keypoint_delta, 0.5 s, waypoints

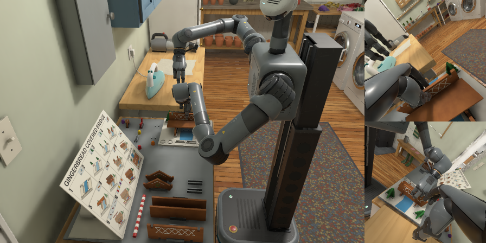R -9 631 1316, 0 100 0, -9 0 -100, 75, tips 17 1 124, 28 92 125, 6 93 125, -13 40 67. L 20 754 1172, 3 100 2, -9 3 -100, 6, tips 16 -35 124, 24 -58 125, 6 -59 124, -14 -43 56. Base. Camera 1638, 0 56 83, 100 1 0

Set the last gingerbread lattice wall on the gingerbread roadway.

R499500500501500499504500499t500500500i500500500m500500500r500500500 L500500500499500488501499513t501507500i501493500m500495500r500503509 B500500500
